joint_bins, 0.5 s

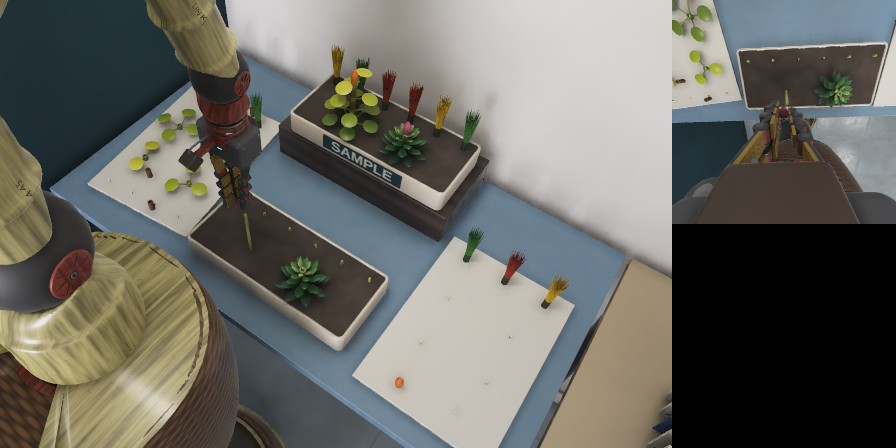R joints -8 -2 44 119 2 18 5, 376 54 232, 0 1 -100, 1 -100 -1, 13. Torso joints 380. Base. Camera -54 -436 1053, 48 32 -82, 58 -81 3

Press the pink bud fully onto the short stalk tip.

191 136 131 122 128 123 65 0 128 128 128 128
